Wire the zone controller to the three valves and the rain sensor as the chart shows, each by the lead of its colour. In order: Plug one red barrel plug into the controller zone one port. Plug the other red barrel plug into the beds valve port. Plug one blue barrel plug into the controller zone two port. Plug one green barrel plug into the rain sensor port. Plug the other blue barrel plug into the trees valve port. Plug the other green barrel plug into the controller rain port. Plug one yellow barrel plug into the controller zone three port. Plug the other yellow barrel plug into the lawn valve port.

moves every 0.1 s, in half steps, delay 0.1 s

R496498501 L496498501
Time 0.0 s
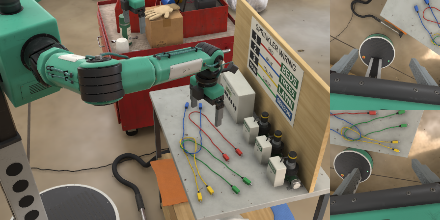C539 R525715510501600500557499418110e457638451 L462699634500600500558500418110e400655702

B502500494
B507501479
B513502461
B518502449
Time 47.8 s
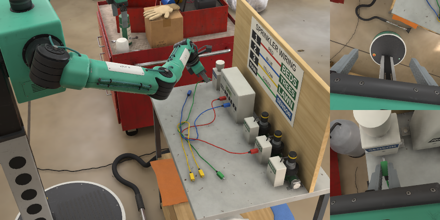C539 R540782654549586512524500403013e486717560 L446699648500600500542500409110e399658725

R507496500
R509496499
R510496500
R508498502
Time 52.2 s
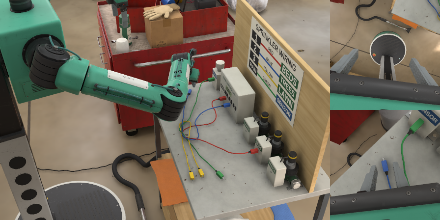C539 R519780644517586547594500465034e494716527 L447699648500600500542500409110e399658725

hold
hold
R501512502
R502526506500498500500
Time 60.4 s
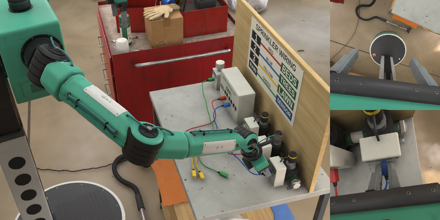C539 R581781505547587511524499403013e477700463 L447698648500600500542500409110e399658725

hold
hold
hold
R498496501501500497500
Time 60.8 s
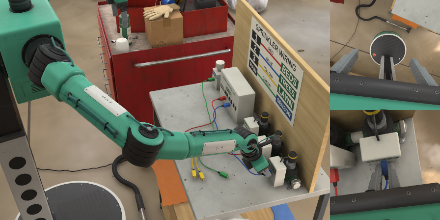C539 R581781505548587512524500403013e476700462 L447698647500600500542500409110e399658725

R493496500
hold
hold
hold
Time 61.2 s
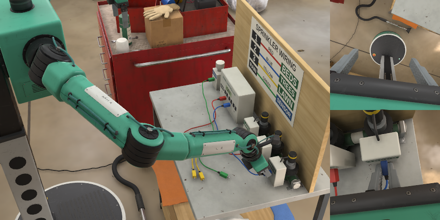C539 R581781505549586512524500403013e476700461 L447699647500600500542500409110e399658725

R493496500500500500521
hold
hold
hold
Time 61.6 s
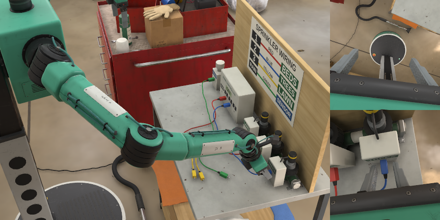C539 R580781505549586512524500403034e475699461 L447698647500600500542500409110e399658725

R493492500
R483480500
R467470498500504500500
R457466501500514500500
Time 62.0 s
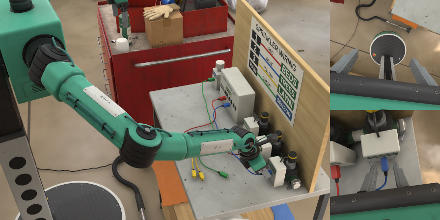C539 R579779505549587512523500403034e474698459 L447699647500600500542500409110e399658725

R450474505500526500500
R449484511500534500500
R449492514500536500500
R448494516500536500500
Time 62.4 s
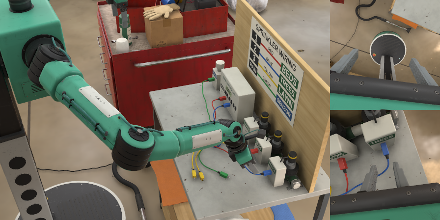C539 R569774506550586502504500400034e470695454 L447698647500600500542500409110e399658725

R446496518500538500500
R446500518500538500500
R448502519500538500500
R449504518500538500500
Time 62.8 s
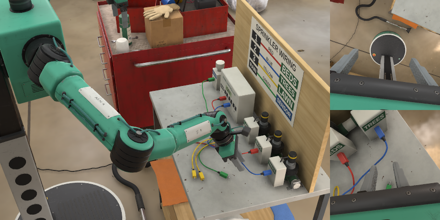C539 R558775510549586489477500403034e469696453 L447698647500600500542500409110e399658725

R449510518500538500500e514510517
R450514515498536501500e516512520
R456514513498532501500e513518518
R462516512501528502500
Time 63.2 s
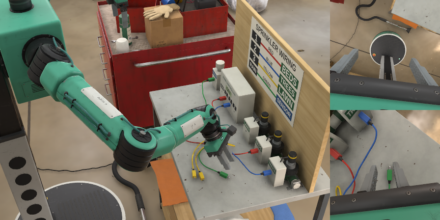C539 R548777513544586476452500412034e471698456 L447698647500600500542500409110e399658725

R471514508500522500500
R479512505500514500500
R485510506
hold
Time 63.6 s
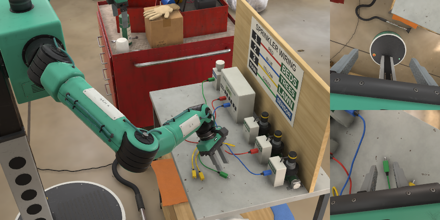C539 R543781515540587470440500420034e472701458 L447698647500600500542500409110e399658725

hold
hold
R502510499
R505524497500502500500
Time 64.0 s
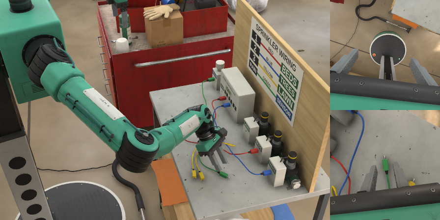C539 R543781515540587470440500420034e472702458 L447698647500600500542500409110e399658725

R505536497
R506538498
R504532499
R502522499
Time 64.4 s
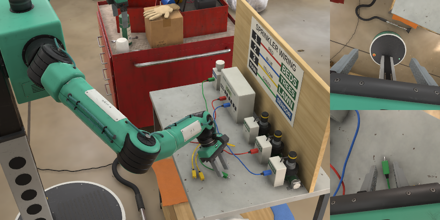C539 R544789514540587470440500420034e473705460 L447698647500600500542500409110e399658725

hold
R496500501
hold
hold
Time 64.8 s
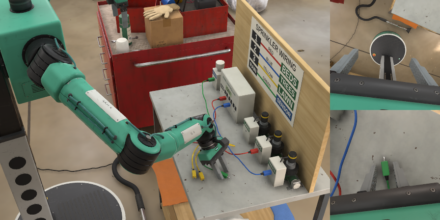C539 R544791514540587470440500420034e473706461 L447698647500600500542500409110e399658725

R498496501500502500466
hold
hold
R498498501
R498496501
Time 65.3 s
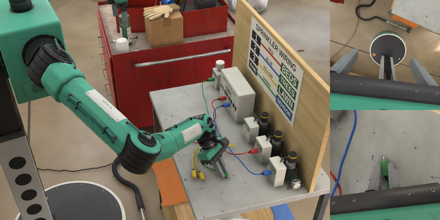C539 R544791514539587470439500421013e473707461 L447698647500600500542500409110e399658725

R498480501500498500500
R498460504500496500500
R497438517500492500500
R495428535499486498500
